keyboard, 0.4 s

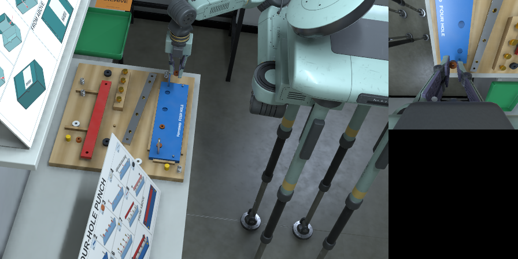R 72 1340 1355, 1 100 0, -100 1 8, 15. Base. Camera 2311, 8 77 63, 100 -10 0

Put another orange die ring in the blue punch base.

> a25 f44 s65 x7
